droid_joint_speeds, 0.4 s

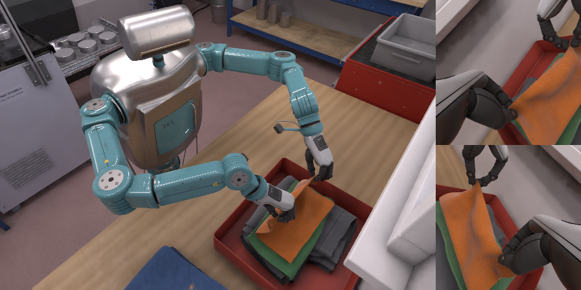R joints 105 30 -83 82 71 -59 29, 670 -94 179, 10 5 -99, 88 45 11, 0, tips 16 41 123, 16 57 125, 4 55 124. L joints 107 24 -84 76 67 -64 37, 686 82 196, 10 -3 -99, -94 34 -10, 0, tips 14 -42 123, 17 -57 125, 4 -55 124. Torso joints 210. Base. Camera 780 -483 867, -44 51 -74, 76 65 0

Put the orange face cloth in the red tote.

[-0.09, -0.18, -0.04, -0.47, 0.19, 0.17, -0.43, 1.00, 0.000, 0.000, 0.000, 0.000, 0.000, 0.000, 0.000, 0.000, 0.000, -0.11, -0.20, 0.02, -0.50, 0.13, 0.15, -0.41, 1.00, 0.000, 0.000, 0.000, 0.000, 0.000, 0.000, 0.000, 0.000, 0.000, 0.002, 0.000, 0.000, 0.000]
